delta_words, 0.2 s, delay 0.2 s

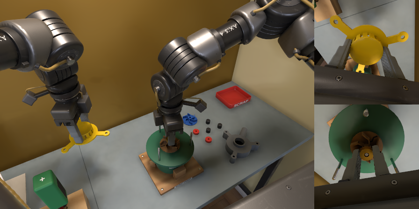R 20 487 412, 0 100 0, 19 0 -98, 23. L -229 413 386, 0 100 0, 3 0 100, 55. Camera 1432, -3 65 76, 100 4 0

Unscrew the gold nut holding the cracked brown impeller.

R up 1 ccw 57 close 23 L right 0 close 10
